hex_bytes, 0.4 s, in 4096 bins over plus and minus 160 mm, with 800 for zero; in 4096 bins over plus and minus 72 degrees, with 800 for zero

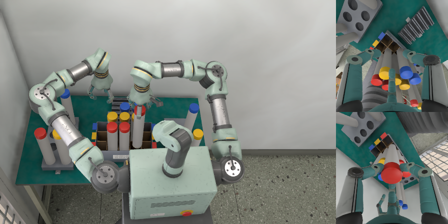R 15 1096 807, 1 100 0, -90 1 -44, 41, tips 0 -29 146, 24 14 146, -25 15 146. L -158 1183 937, 1 100 0, 23 0 97, 57, tips 0 36 146, 32 -18 147, -32 -18 147. Base. Camera 2264, 10 80 59, 99 -12 0

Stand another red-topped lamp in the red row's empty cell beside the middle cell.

7FC8217FA800800800D0F800800800800800800800800800D7E7F180C80580876D99F800800800800800800800800800800800800
